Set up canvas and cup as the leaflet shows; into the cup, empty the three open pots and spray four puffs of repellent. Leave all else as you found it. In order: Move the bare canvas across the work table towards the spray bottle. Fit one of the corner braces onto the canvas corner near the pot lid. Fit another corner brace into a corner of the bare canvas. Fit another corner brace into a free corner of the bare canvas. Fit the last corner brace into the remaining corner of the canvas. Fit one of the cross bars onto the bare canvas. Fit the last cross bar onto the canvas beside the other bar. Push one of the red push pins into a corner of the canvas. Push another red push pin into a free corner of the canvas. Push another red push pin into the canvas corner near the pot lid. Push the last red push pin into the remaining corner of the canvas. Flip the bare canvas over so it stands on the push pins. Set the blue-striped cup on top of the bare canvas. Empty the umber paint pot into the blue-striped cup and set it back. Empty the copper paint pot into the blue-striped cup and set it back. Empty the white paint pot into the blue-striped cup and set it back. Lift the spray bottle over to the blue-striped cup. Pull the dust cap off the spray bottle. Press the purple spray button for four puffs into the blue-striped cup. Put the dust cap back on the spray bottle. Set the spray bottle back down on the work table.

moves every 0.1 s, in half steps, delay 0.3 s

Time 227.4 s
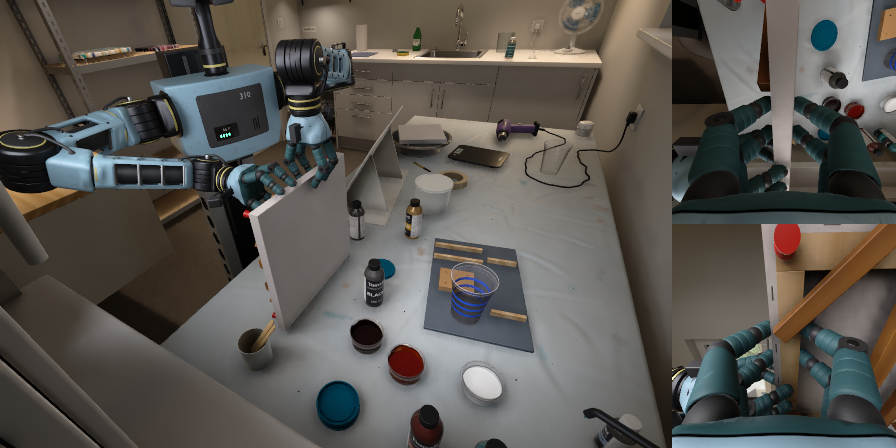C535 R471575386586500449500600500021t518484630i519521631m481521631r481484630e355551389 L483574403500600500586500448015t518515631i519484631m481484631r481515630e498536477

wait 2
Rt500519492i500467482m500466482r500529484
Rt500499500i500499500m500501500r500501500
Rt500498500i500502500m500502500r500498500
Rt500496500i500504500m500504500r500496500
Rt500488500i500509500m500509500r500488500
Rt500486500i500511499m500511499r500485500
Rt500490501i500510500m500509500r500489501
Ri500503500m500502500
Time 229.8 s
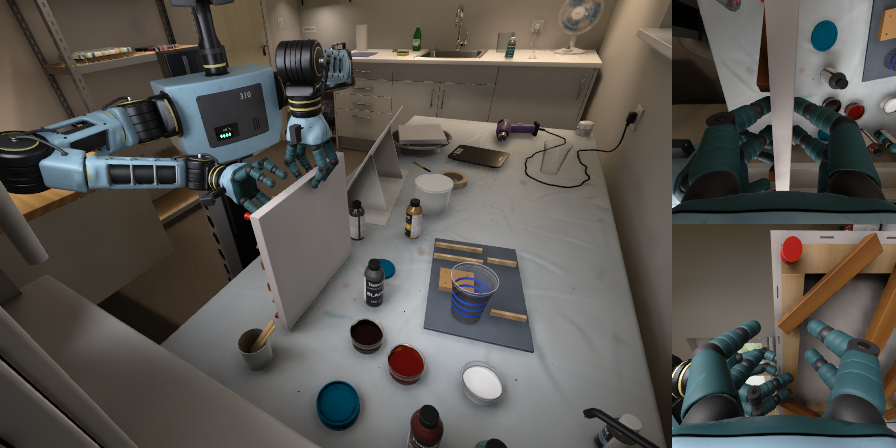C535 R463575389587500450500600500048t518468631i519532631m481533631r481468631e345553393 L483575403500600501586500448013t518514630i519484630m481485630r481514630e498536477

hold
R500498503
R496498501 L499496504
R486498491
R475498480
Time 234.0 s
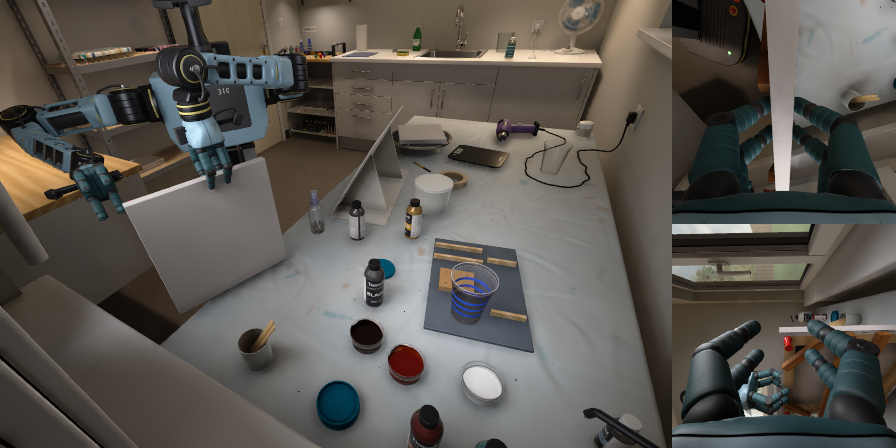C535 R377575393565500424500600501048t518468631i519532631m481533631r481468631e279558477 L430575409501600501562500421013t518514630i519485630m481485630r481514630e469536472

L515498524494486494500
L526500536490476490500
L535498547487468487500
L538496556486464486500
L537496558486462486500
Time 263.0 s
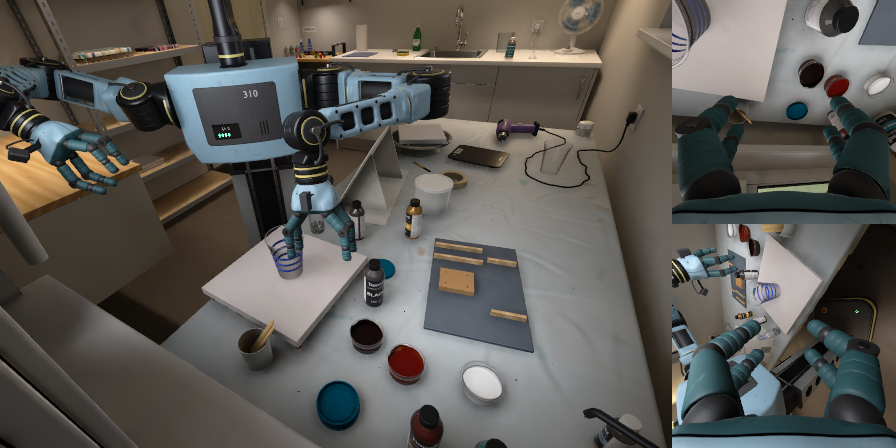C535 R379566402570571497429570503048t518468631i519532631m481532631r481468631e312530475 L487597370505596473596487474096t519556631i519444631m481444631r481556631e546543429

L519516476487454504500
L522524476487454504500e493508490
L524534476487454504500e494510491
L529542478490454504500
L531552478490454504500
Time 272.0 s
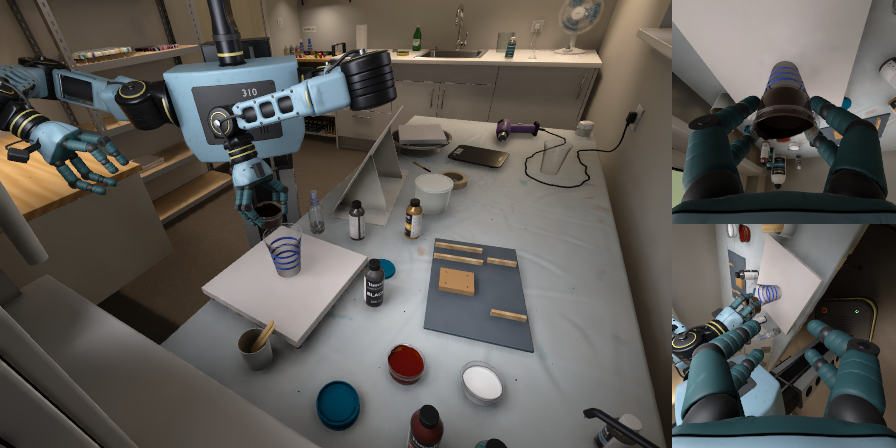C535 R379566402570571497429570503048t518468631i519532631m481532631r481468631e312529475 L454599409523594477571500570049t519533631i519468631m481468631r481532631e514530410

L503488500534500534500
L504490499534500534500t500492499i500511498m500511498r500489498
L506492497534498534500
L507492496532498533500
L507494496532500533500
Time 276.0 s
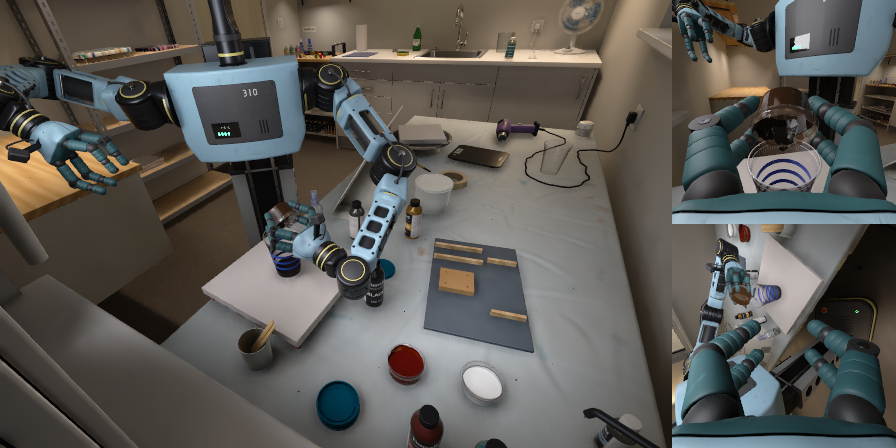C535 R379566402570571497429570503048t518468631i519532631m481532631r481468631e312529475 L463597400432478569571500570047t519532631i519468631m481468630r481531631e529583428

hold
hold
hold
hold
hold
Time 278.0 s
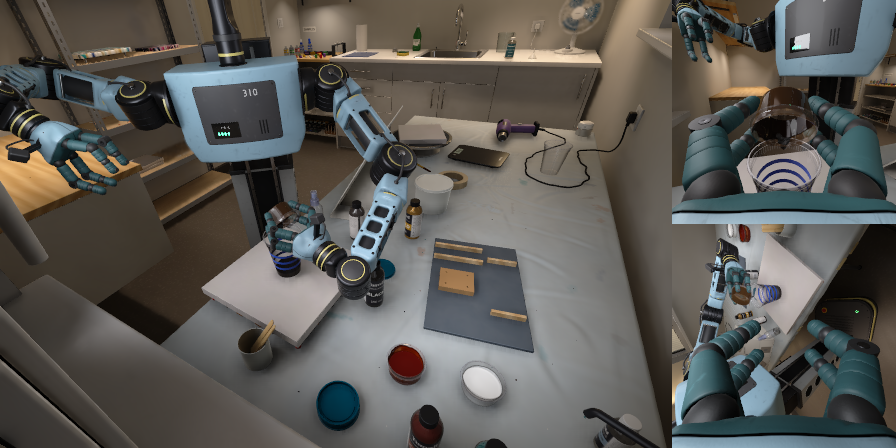C535 R379566402570571497429570503048t518468631i519532631m481532631r481468631e312529475 L463597400432478569571500570047t519532631i519468631m481468630r481531631e529583428

hold
hold
hold
hold
hold
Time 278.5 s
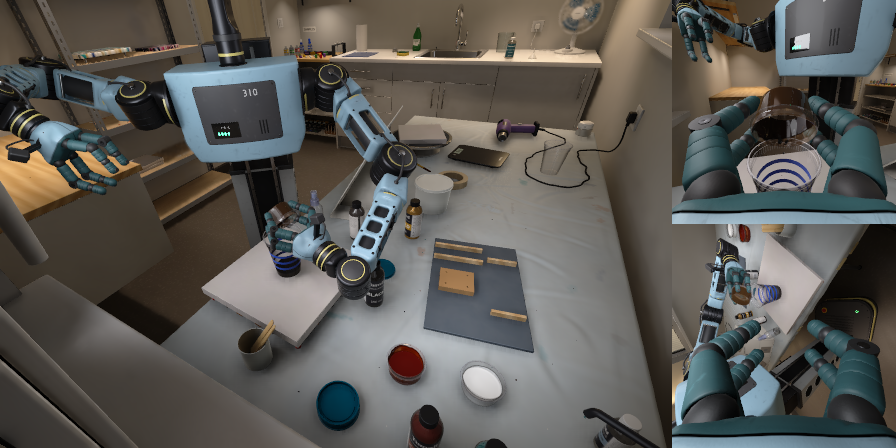C535 R379566402570571497429570503048t518468631i519532631m481532631r481468631e312529475 L463597400432478569571500570047t519532631i519468631m481468630r481531631e529583428

hold
hold
hold
hold
hold
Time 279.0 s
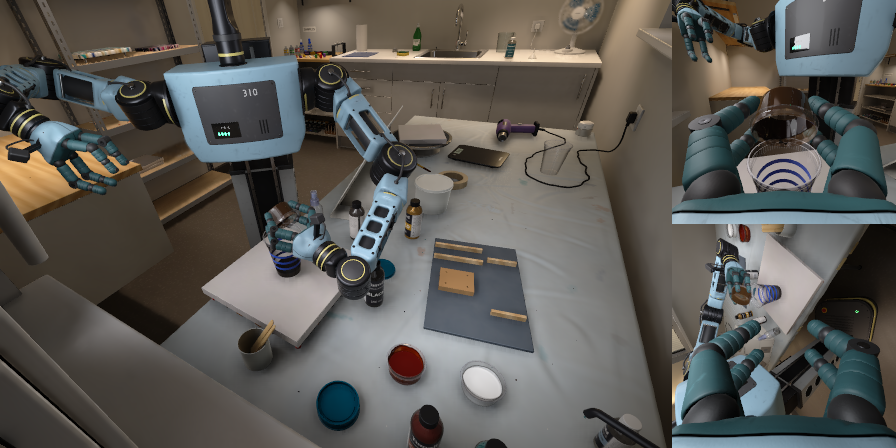C535 R379566402570571497429570503048t518468631i519532631m481532631r481468631e312529475 L463597400432478569571500570047t519532631i519468631m481468630r481531631e529583428

hold
hold
hold
hold
hold
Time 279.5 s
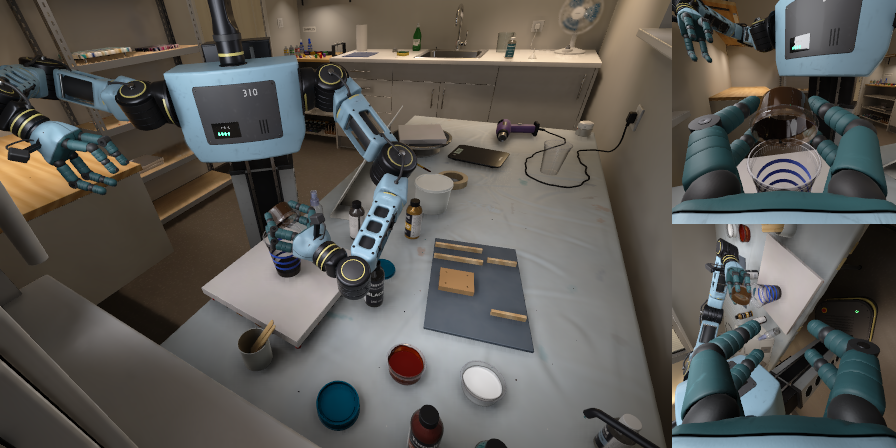C535 R379566402570571497429570503048t518468631i519532631m481532631r481468631e312529475 L463597400432478569571500570047t519532631i519468631m481468630r481531631e529583428

hold
hold
hold
hold
hold
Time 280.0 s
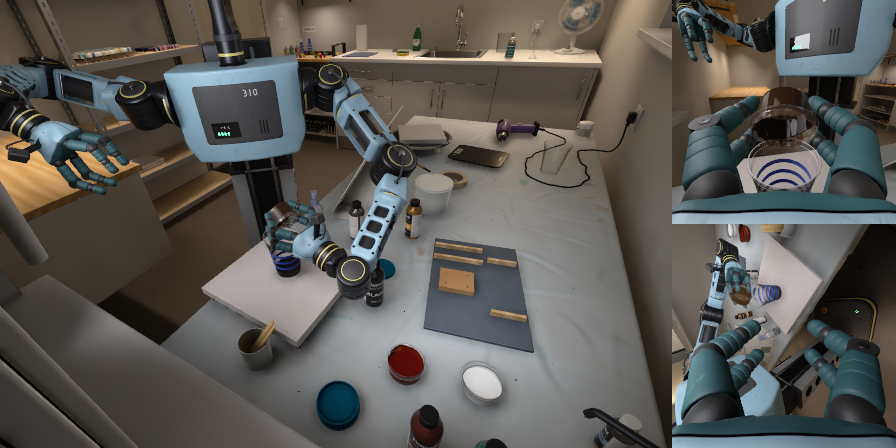C535 R379566402570571497429570503048t518468631i519532631m481532631r481468631e312529475 L463597400432478569571500570047t519532631i519468631m481468630r481531631e529583428

hold
hold
hold
hold
hold
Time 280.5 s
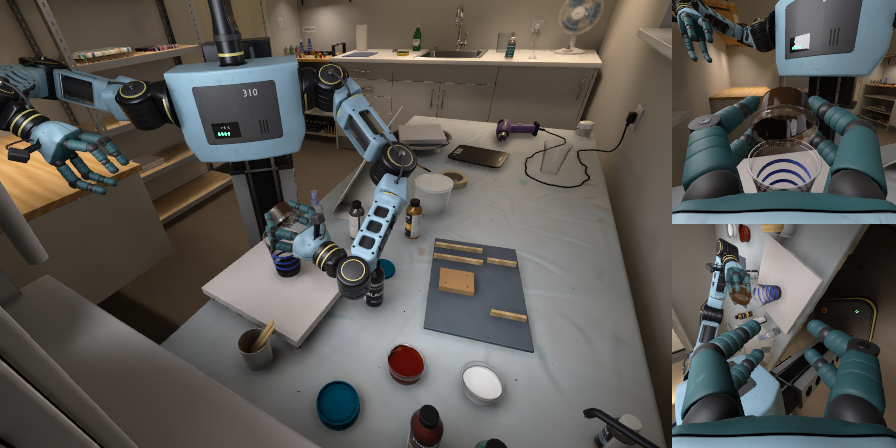C535 R379566402570571497429570503048t518468631i519532631m481532631r481468631e312529475 L463597400432478569571500570047t519532631i519468631m481468630r481531631e529583428

hold
hold
hold
hold
hold
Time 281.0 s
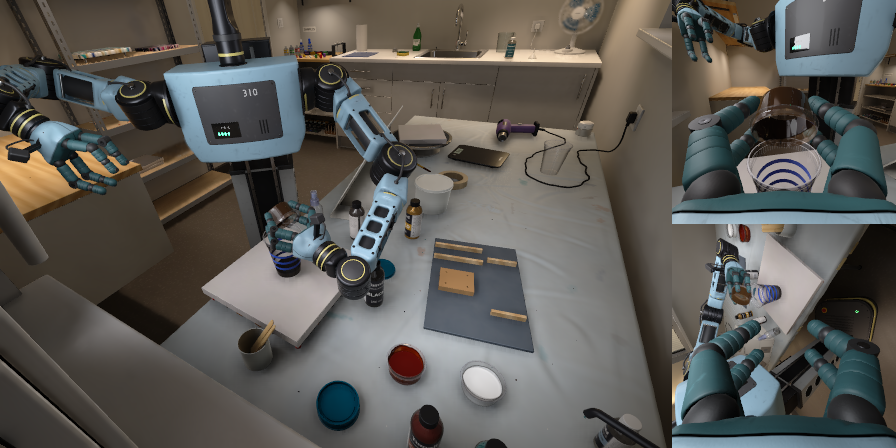C535 R379566402570571497429570503048t518468631i519532631m481532631r481468631e312529475 L463597400432478569571500570047t519532631i519468631m481468630r481531631e529583428

hold
hold
hold
hold
hold
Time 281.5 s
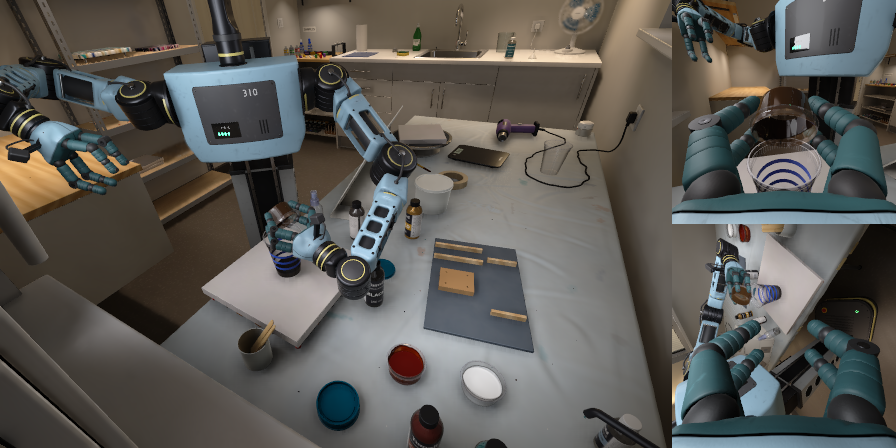C535 R379566402570571497429570503048t518468631i519532631m481532631r481468631e312529475 L463597400432478569571500570047t519532631i519468631m481468630r481531631e529583428

hold
hold
L500498506494500494500
L498498507489500489500
L496496510480500480500
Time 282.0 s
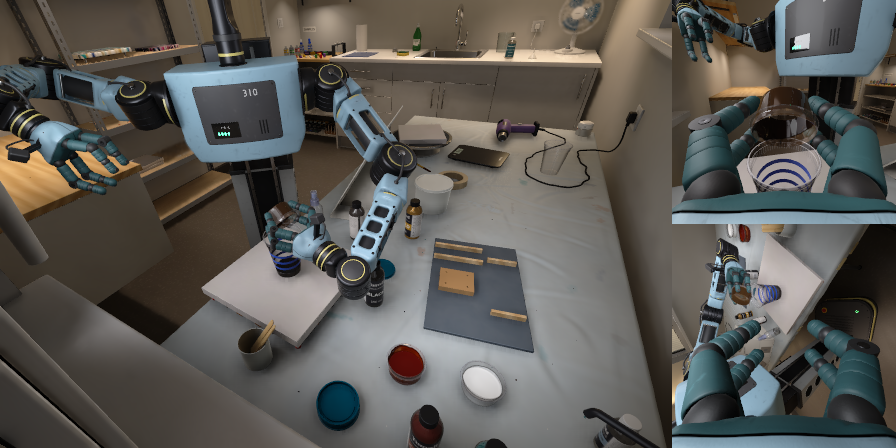C535 R379566402570571497429570503048t518468631i519532631m481532631r481468631e312529475 L463597400432478569571500570047t519532631i519468631m481468630r481531631e529583428

L493494510472500474500
L490494513468500470500
L490494513466500468500
L489494514468500467500
L489494514466500466500
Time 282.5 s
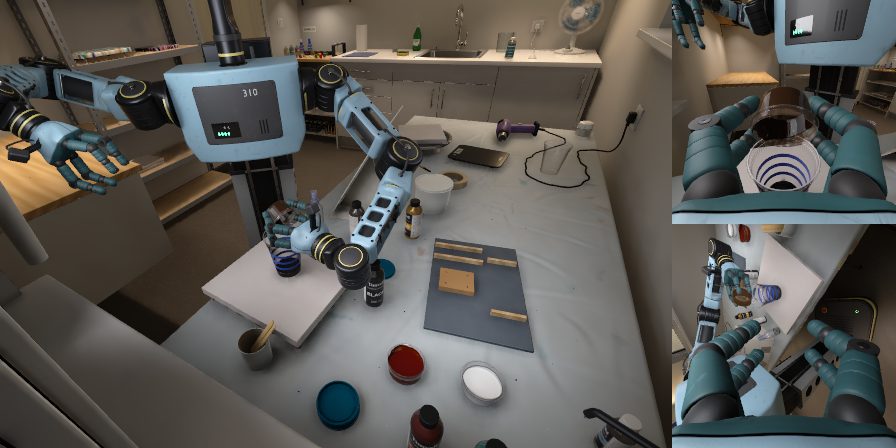C535 R379566402570571497429570503048t518468631i519532631m481532631r481468631e312529475 L462596401430494571571500570047t519532631i519468631m481468630r481531631e532580428

L490496515466500466500
L490498515465500467500
L490498515466500468500
L489494514466500468500
L487492515468500467500
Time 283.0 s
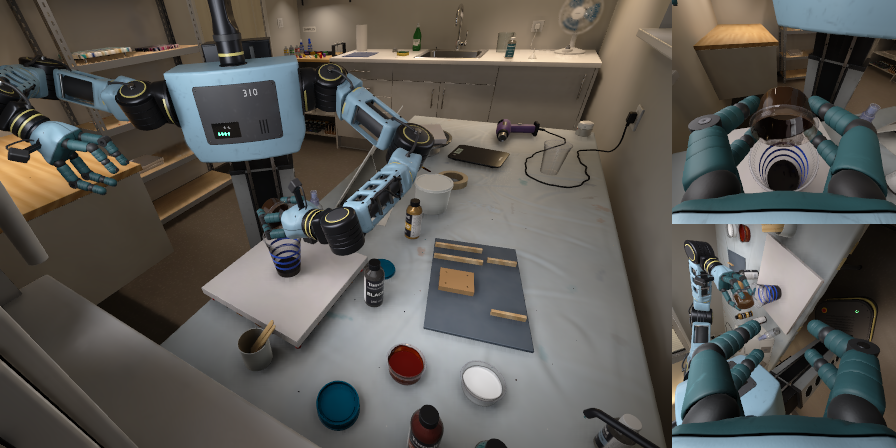C535 R379566402570571497429570503048t518468631i519532631m481532631r481468631e312529475 L460596404433527569571500570047t519532631i519468631m481468630r481531631e539573429

L487490515468498467500
L487490515468498467500
L489490514466500468500
L489492514465500467500
L489492514465500467500e499456484
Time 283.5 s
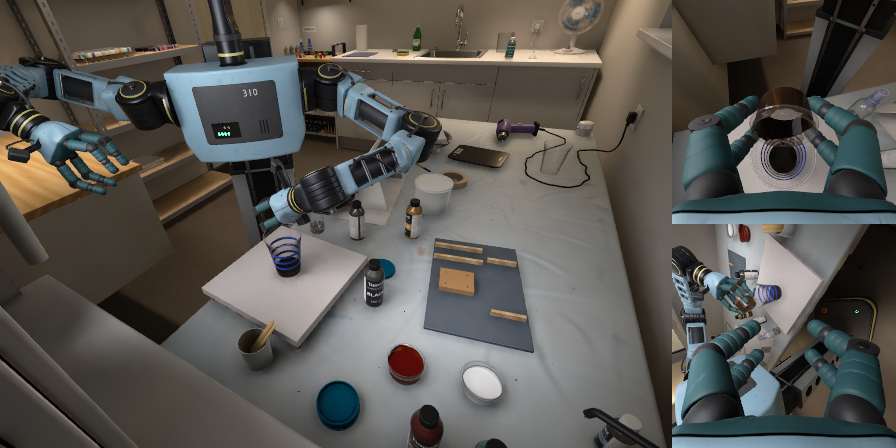C535 R379566402570571497429570503048t518468631i519532631m481532631r481468631e312529475 L457596406444560557571500570047t519532631i519468631m481468630r481531631e543564429

L490494513468500467500
L490496513468500467500
L493496513468500467500
L494498511468500467500
L494500511466500468500
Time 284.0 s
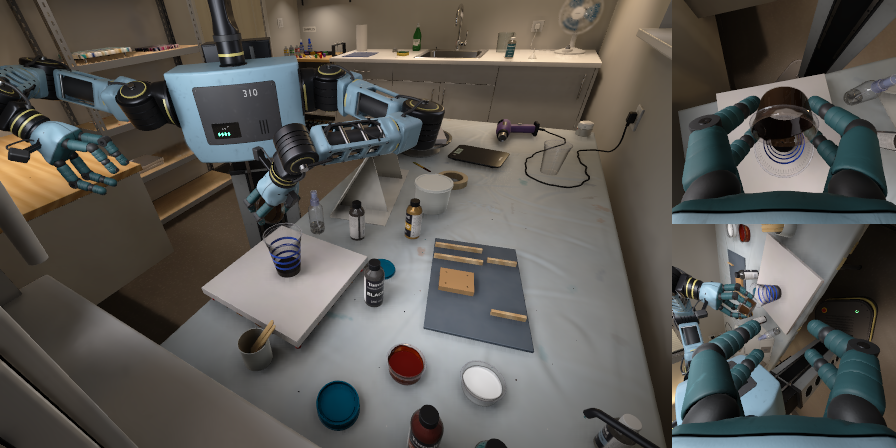C535 R379566402570571497429570503048t518468631i519532631m481532631r481468631e312529475 L455595408461583539571500570047t519532631i519468631m481468630r481531631e542556425

L493502510466500468500
L494502508465500467500
L496504507466500466500
L496506507466500466500
L496508507468500467500
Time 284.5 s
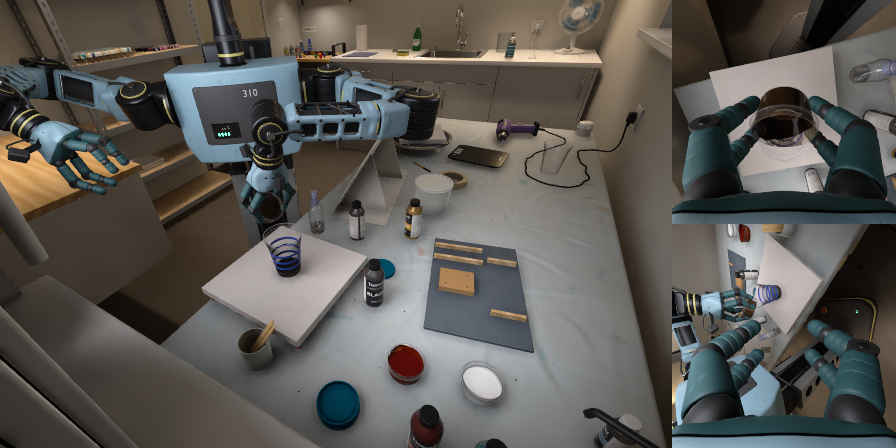C535 R379566402570571497429570503048t518468631i519532631m481532631r481468631e312529475 L454596410480596519571500570047t519532631i519468631m481468630r481531631e538551421

L497508506468500467500
L500508506468500467500
L500504506466500468500
L499500504465500467500
L500494503465500467500e421444476
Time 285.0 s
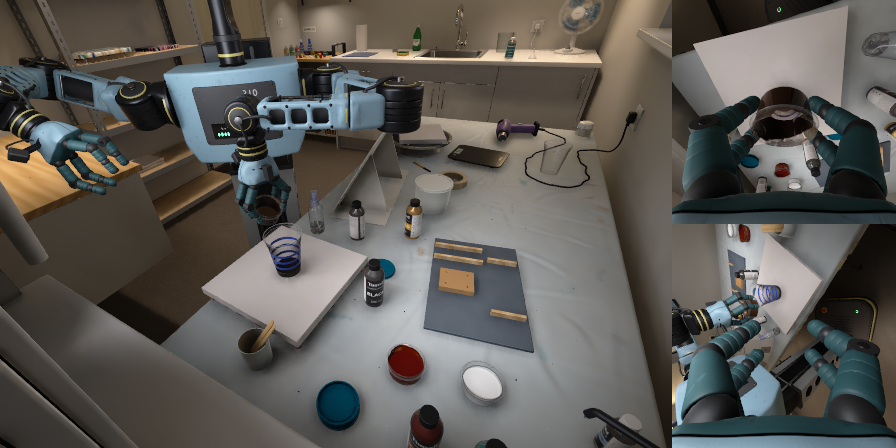C535 R379566402570571497429570503048t518468631i519532631m481532631r481468631e312529475 L453597410504600496571500570047t519532631i519468631m481468630r481531631e529544414

L501488499469500469500e425432484
L509480483480500477500e449426499
L515474463493498487500e487440510
L523462432501494496500e518454519
L532454407507492499500
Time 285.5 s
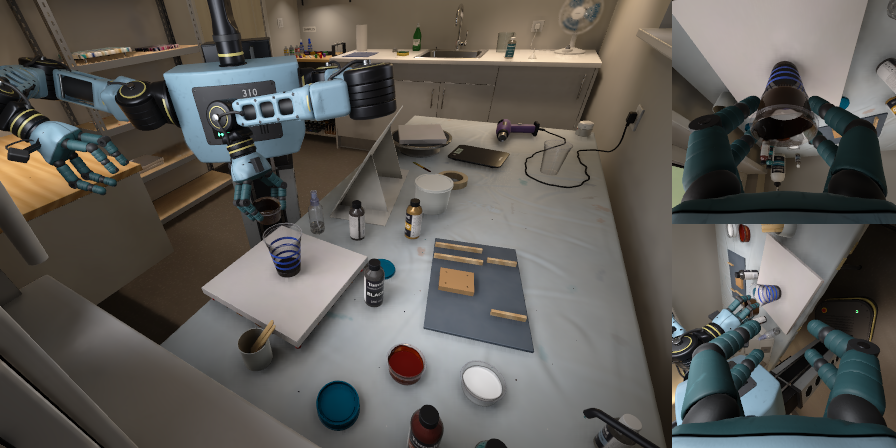C535 R379566402570571497429570503048t518468631i519532631m481532631r481468631e312529475 L453597409527592473571500570047t519532631i519468631m481468630r481531631e514535409

L547468393507492499500
L561490393506494500500
L573522400504494501500
L583544410
L587564420499494501500
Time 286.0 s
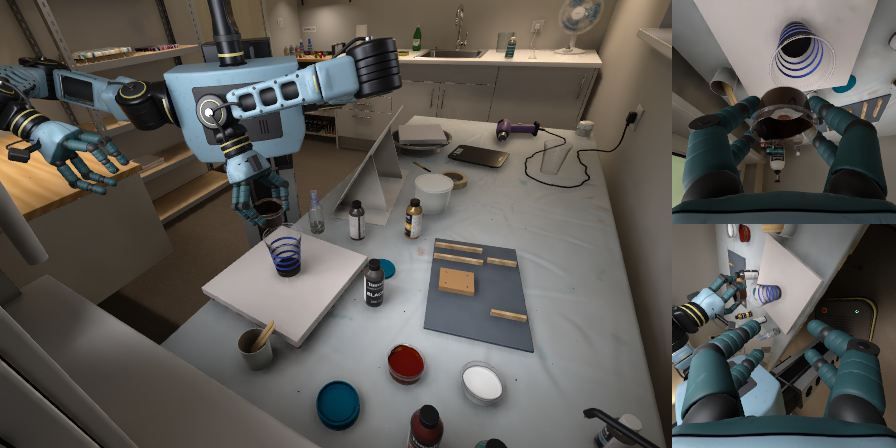C535 R379566402570571497429570503048t518468631i519532631m481532631r481468631e312529475 L459590393531592476568496573047t519532631i519468631m481468630r481531631e516526412

L590576432497492500500
L588584439494492500500
L590586443494492500500
L588588445493492498500
L590588446493490498500
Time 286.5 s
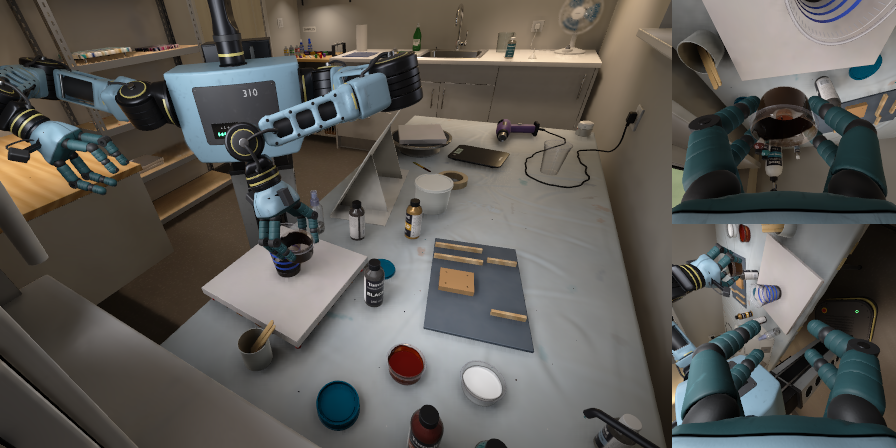C535 R379566402570571497429570503048t518468631i519532631m481532631r481468631e312529475 L476600375532592479564495576047t519532631i519468631m481468630r481531631e527533415

L588588445493490498500
L590590446494490500500
L584592449494492500500
L577596453494492500500
L556600468e487548493
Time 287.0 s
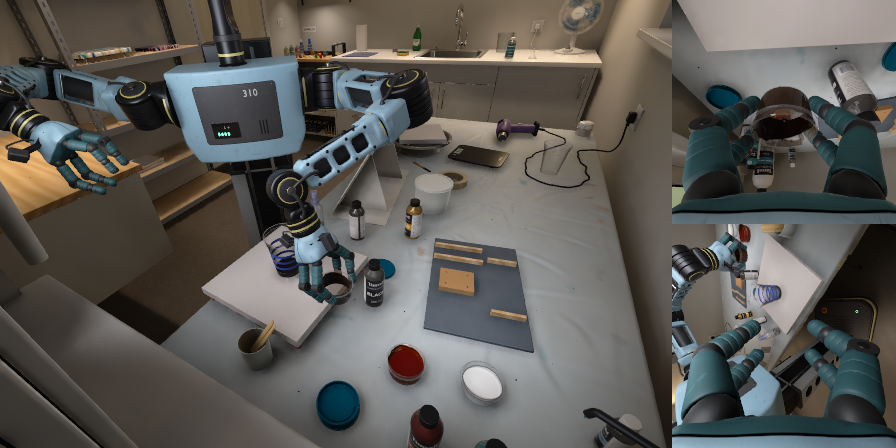C535 R379566402570571497429570503048t518468631i519532631m481532631r481468631e312529475 L494618363534591478559498581047t519532631i519468631m481468630r481531631e533542417

L533600482
L514578495
L503554500
L500528503
L499516504
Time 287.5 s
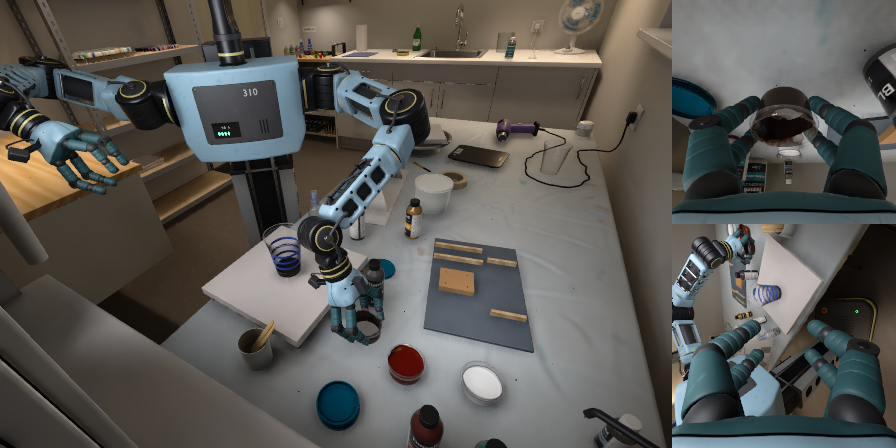C535 R379566402570571497429570503048t518468631i519532631m481532631r481468631e312529475 L506638354535591477555499583047t519532631i519468631m481468630r481531631e533551417

hold
hold
hold
hold
hold
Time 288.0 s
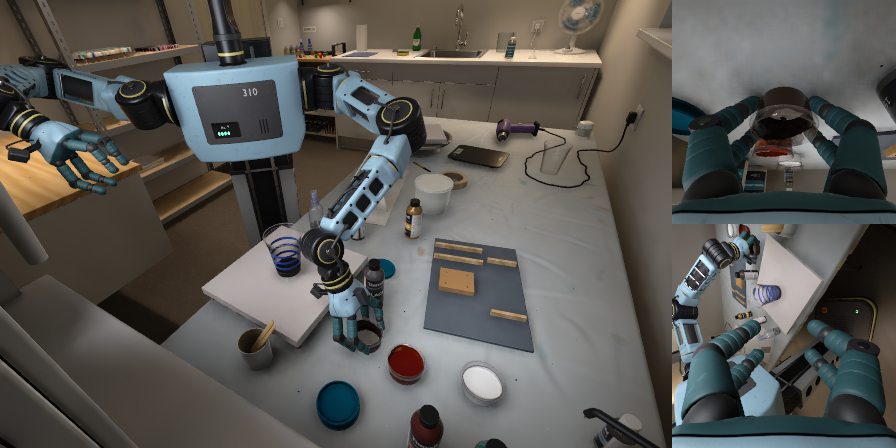C535 R379566402570571497429570503048t518468631i519532631m481532631r481468631e312529475 L506644354535591477556500583047t519532631i519468631m481468630r481531631e531555417

hold
hold
hold
hold
Lt500496500i500506500m500505500r500495500
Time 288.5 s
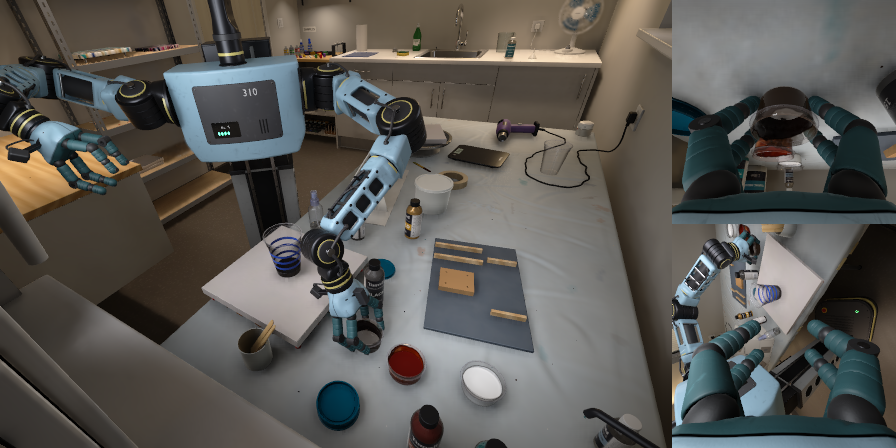C535 R379566402570571497429570503048t518468631i519532631m481532631r481468631e312529475 L506644354535591477556500583047t519532631i519468631m481468630r481531631e531555417

Lt500501500i500501500m500501500r500501500
Lt500502500i500498500m500498500r500502500
Lt500504500i500496500m500496500r500504500
Lt500510500i500489500m500489500r500510500
Lt500514500i500485500m500485500r500515500
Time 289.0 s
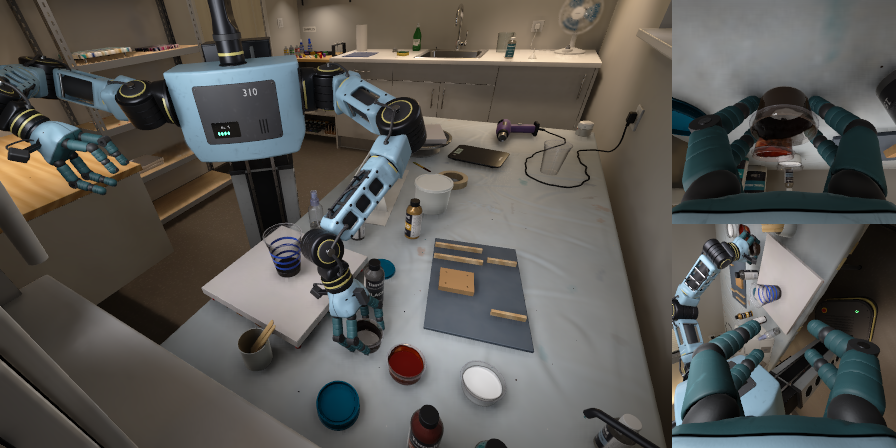C535 R379566402570571497429570503048t518468631i519532631m481532631r481468631e312529475 L506644354535591477556500583049t519533631i519467631m481467631r481533631e531555417

Lt500510500i500489500m500490500r500511500
Li500495500r500506500
hold
hold
hold
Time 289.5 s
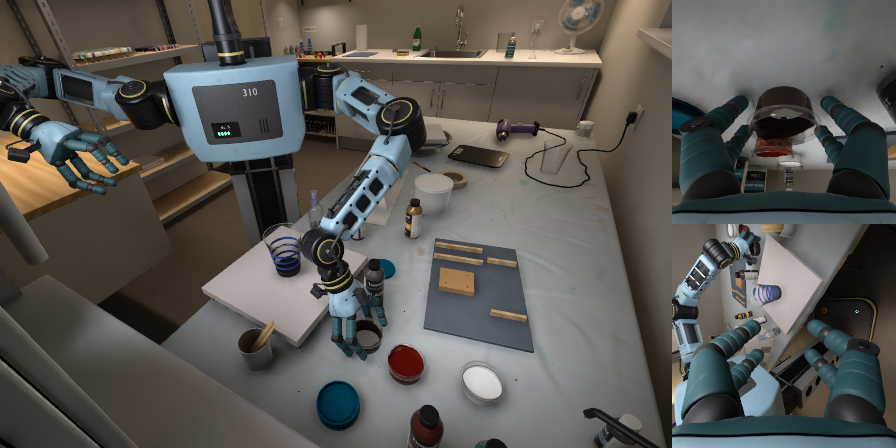C535 R379566402570571497429570503048t518468631i519532631m481532631r481468631e312529475 L506644354535591477556500583076t519546631i519454631m481454631r481546631e531555417

hold
hold
hold
hold
hold
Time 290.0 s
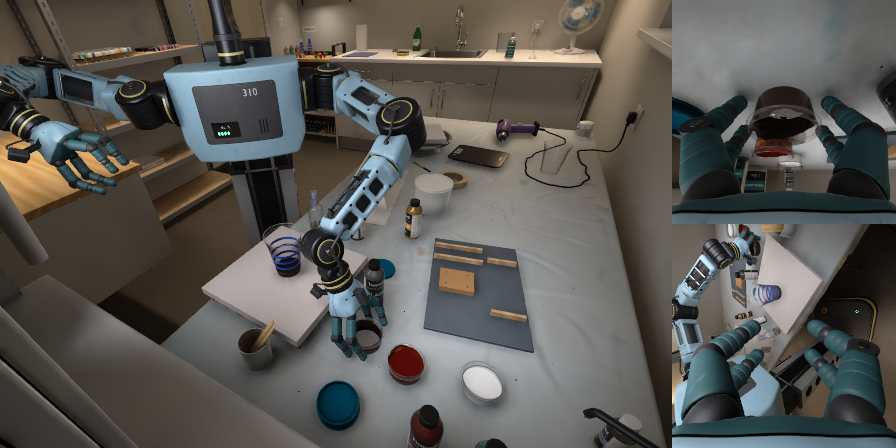C535 R379566402570571497429570503048t518468631i519532631m481532631r481468631e312529475 L506644354535591477556500583076t519546631i519454631m481454631r481546631e531555417

L501490501
L501472501
L503446500
L504422496
L514412483e513454504
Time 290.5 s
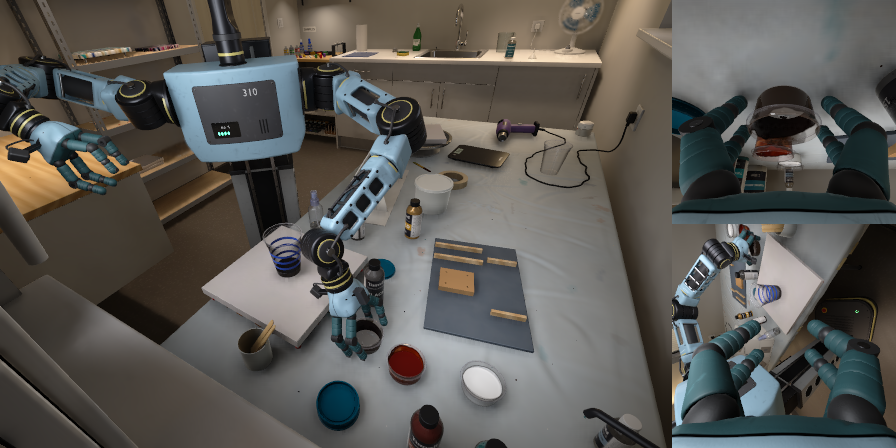C535 R379566402570571497429570503048t518468631i519532631m481532631r481468631e312529475 L506643354535591477556500583076t519546631i519454631m481454631r481546631e531555417

L529418461
L547440443499504499500
L560468433499510499500
L564488437499518499500
L559500448500522500500
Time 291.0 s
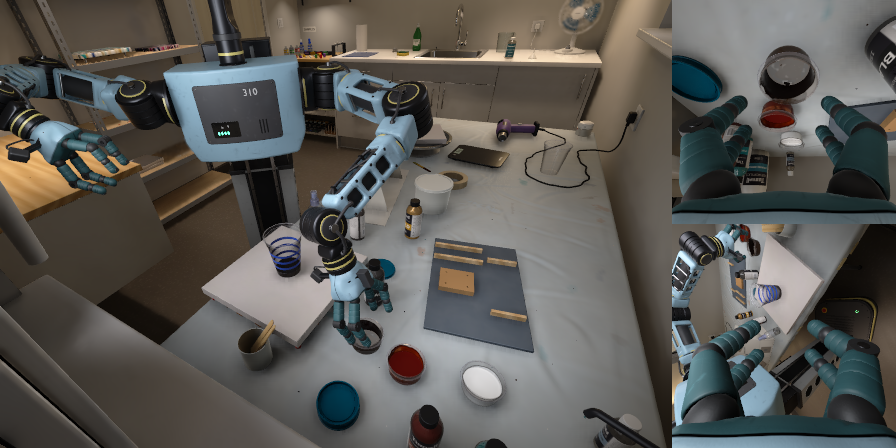C535 R379566402570571497429570503048t518468631i519532631m481532631r481468631e312529475 L509628350535591476556500583076t519546631i519454631m481454631r481546631e534548418

L549502464500524500500
L536504476500520500500
L524502485499514499500
L513500493
hold
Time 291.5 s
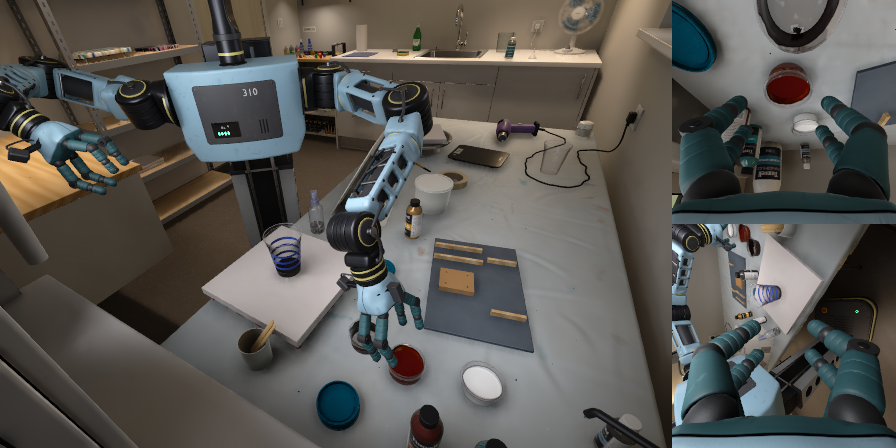C535 R379566402570571497429570503048t518468631i519532631m481532631r481468631e312529475 L520626339532591473566500575076t519546631i519454631m481454631r481546631e534548418

hold
hold
hold
hold
L503516503
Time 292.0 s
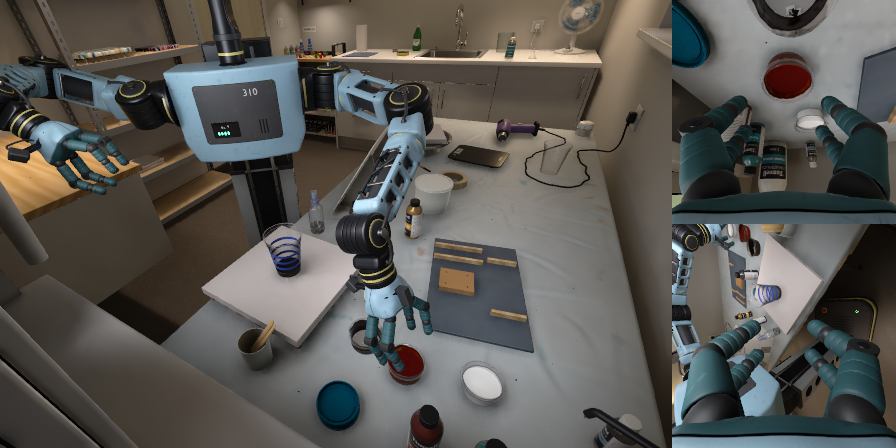C535 R379566402570571497429570503048t518468631i519532631m481532631r481468631e312529475 L522626337531591471569500572076t519546631i519454631m481454631r481546631e535549418

L504536504
L507554504
L507562504
L506558503
L503550503
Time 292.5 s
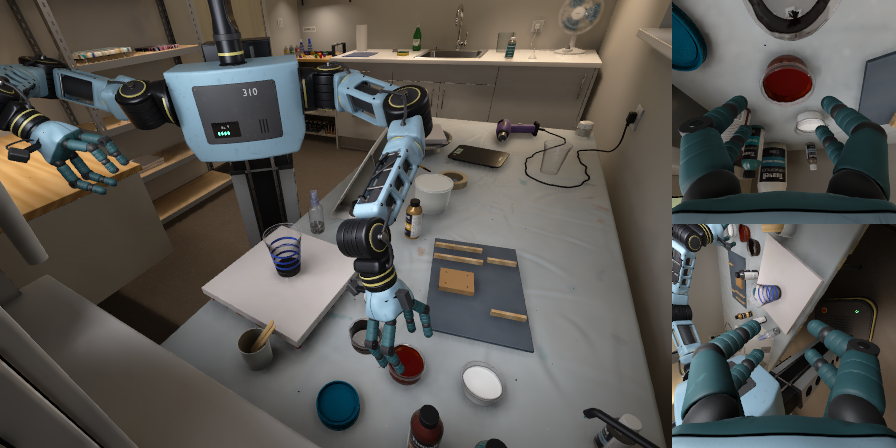C535 R379566402570571497429570503048t518468631i519532631m481532631r481468631e312529475 L522629337531591471569500572076t519546631i519454631m481454631r481546631e534550418

L500542503
L500532503e489514497
L501526504e490508496
L501516501
L501510501
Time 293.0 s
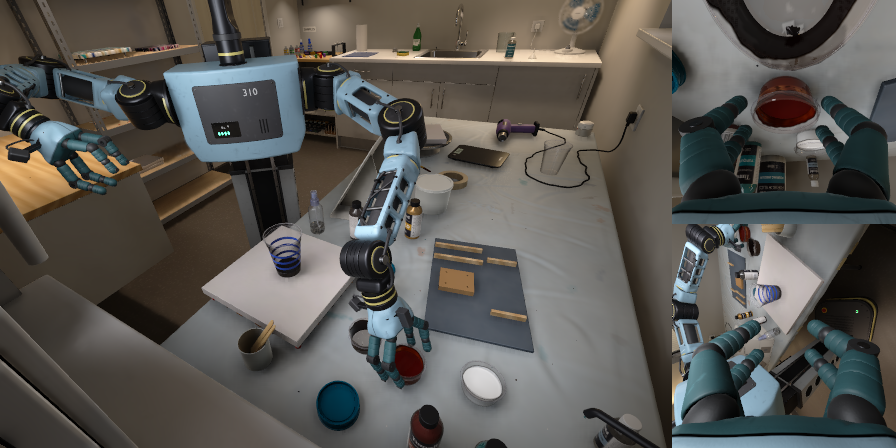C535 R379566402570571497429570503048t518468631i519532631m481532631r481468631e312529475 L523640337531591471569499572076t519546631i519454631m481454631r481546631e532556417

hold
hold
hold
Lt499495500i500504500m500506500r500495500
hold
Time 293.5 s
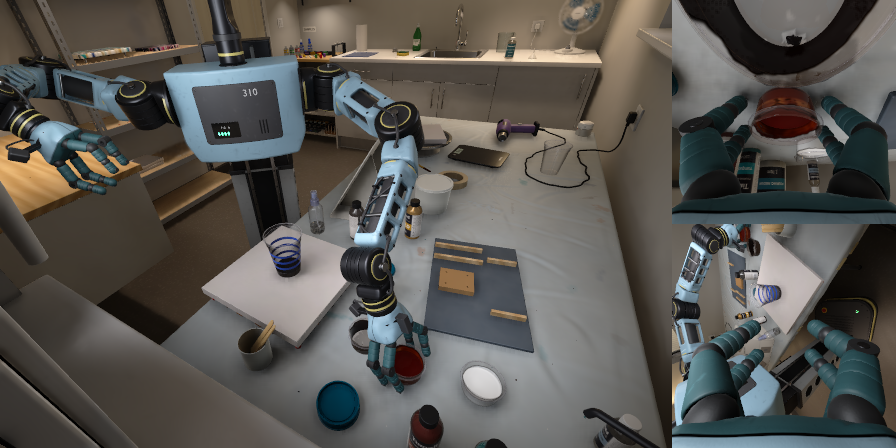C535 R379566402570571497429570503048t518468631i519532631m481532631r481468631e312529475 L523644337531591471569500572076t519546631i519454631m481454631r481546631e530557416

Lt500495500i500504500r500495500
Lt500495500i500504500m500506500r500495500
Lt500495500i500505500m500505500r500495500
Lt500495500m500505500r500495500
Lt500495500i500505500m500505500r500495500
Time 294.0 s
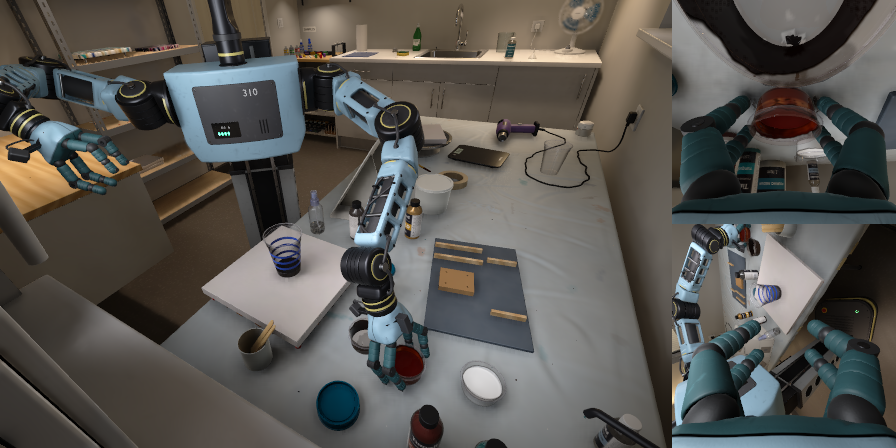C535 R379566402570571497429570503048t518468631i519532631m481532631r481468631e312529475 L523644337531591471569500572068t519541631i519457631m481459631r481542631e530557416

Lt500495500i500505500m500505500r500495500
Lt500495500i500505500m500501500r500495500
Lt500501500i500505500r500499500
Lt500498500i500504500m500504500r500497500
Lt500495499i500509499m500511499r500492499
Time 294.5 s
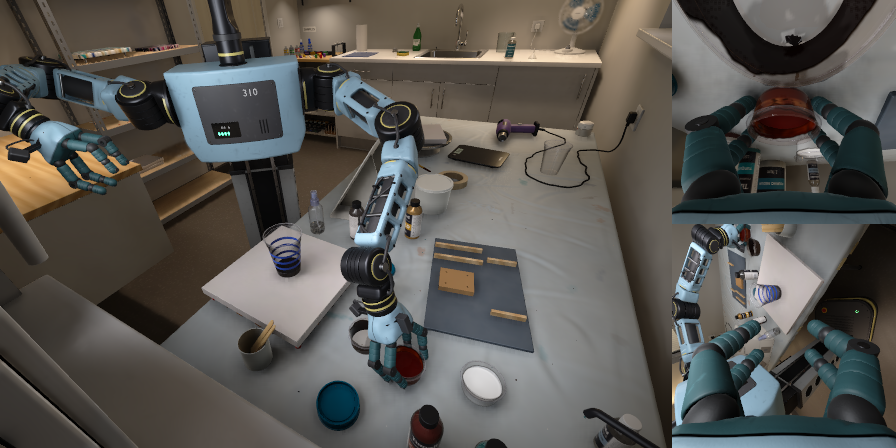C535 R379566402570571497429570503048t518468631i519532631m481532631r481468631e312529475 L523644337531591471569500572056t519535631i519463631m481464631r481536631e530557416

Lt500492499i500510499m500512499r500489499
hold
hold
hold
hold
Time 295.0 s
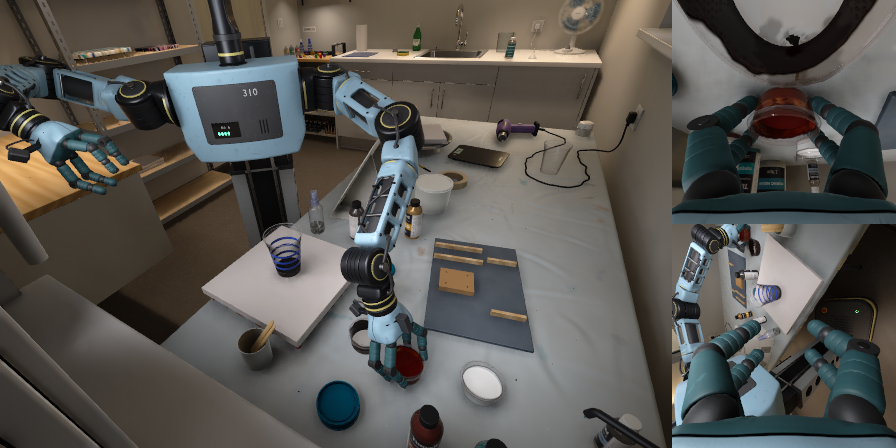C535 R379566402570571497429570503048t518468631i519532631m481532631r481468631e312529475 L523644337531591471569500572052t519534631i519465631m481466631r481534631e530557416

hold
hold
hold
hold
hold
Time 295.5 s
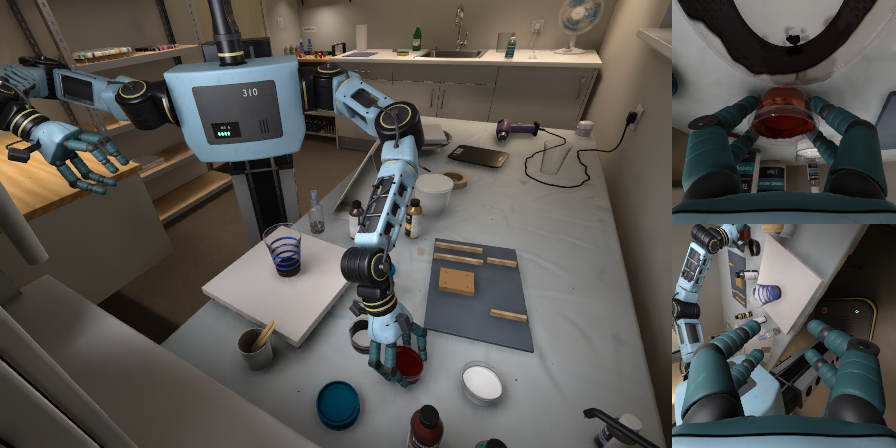C535 R379566402570571497429570503048t518468631i519532631m481532631r481468631e312529475 L523644337531591471569500572050t519533631i519466631m481467631r481532631e530557416

L500476503
L501452504
L503418514499498501500
L502400531496494501500
L505396559491484503500
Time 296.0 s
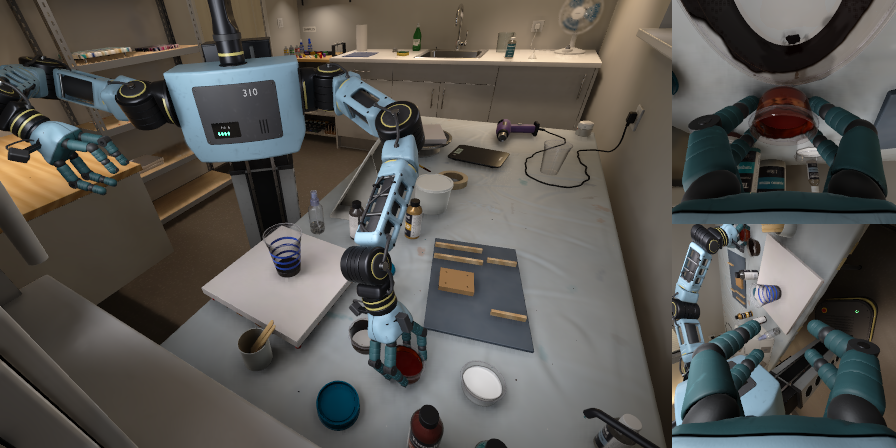C535 R379566402570571497429570503048t518468631i519532631m481532631r481468631e312529475 L523642337531591471569500572050t519532631i519467631m481467631r481532631e530557417

Re500498497 L505406585487474501500e569444559
L490418602484470501500e560454559
L469426603482472498500e545462549
Re500500497 L437432587482482493500e521470524
L411438570482492487500e492472494
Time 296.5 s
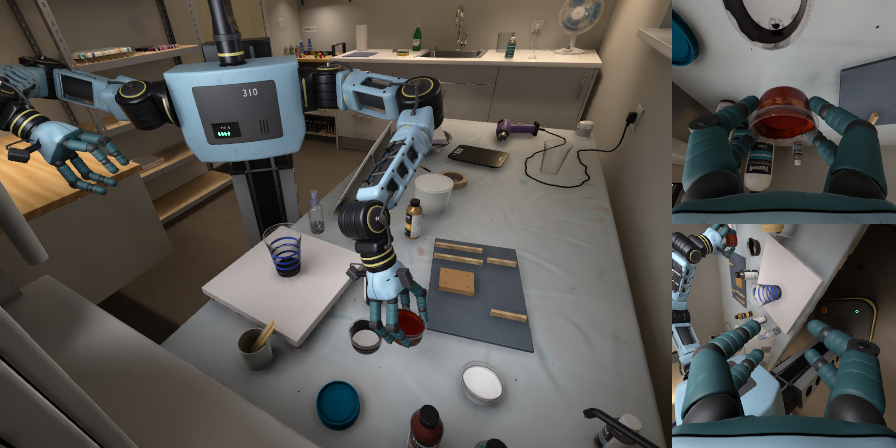C535 R379566402570571497429570503048t518468631i519532631m481532631r481468631e312529475 L524623347533589469562504578049t519532631i519467631m481467631r481532631e541547424

L392444555483500483500
L383446549483504483500
L381448547483504483500
L381452549485504484500
L383458558490506487500
